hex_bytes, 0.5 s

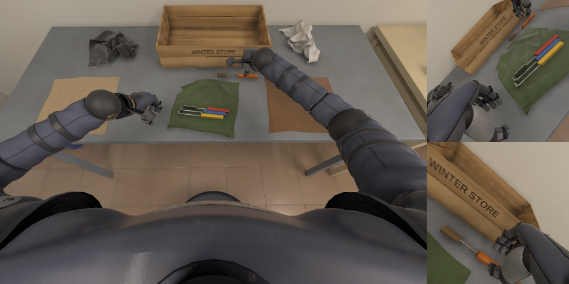R 141 546 594, 0 98 21, -3 -21 98, 24, tips 15 28 124, 21 66 126, 4 67 125, -13 67 121, -28 69 109. L -217 524 340, 0 100 1, -29 1 -96, 40, tips 14 -20 124, 21 -74 125, 4 -74 126, -13 -75 121, -27 -77 109. Base. Head 0 66. Camera 597, 0 91 41, 100 0 0

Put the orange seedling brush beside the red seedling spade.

7EA7FE90581C8077E2BF180080080080080080080080080080080080080080080080080080080080080095E800800800800800800800800800800800800800800800800800800800800
